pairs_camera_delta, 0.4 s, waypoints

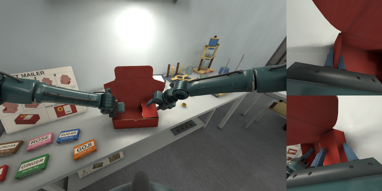R 57 60 588, -46 39 80, 87 36 33, 57. L -153 96 616, -3 33 94, 100 -5 5, 9. Base. Camera 473, 0 -80 -60

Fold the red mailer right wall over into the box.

R: position x=-4 y=+16 z=+12 rotation rx=+6.5 ry=+11.5 rz=-11.5 grip=-1 | L: position x=+0 y=+3 z=+3 rotation rx=+1.5 ry=+0.0 rz=-0.1 grip=-9
